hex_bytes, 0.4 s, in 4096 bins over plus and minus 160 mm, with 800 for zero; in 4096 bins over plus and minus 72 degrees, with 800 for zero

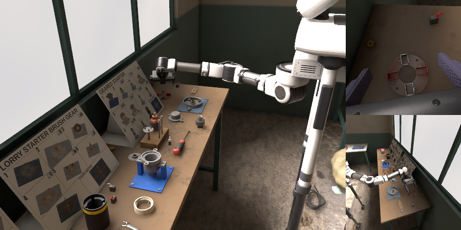R -78 706 1746, -4 74 67, 100 0 6, 110. Base. Camera 793, -1 47 88, 100 3 0

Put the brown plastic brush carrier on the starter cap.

80B7EE8077F280C814000800800800
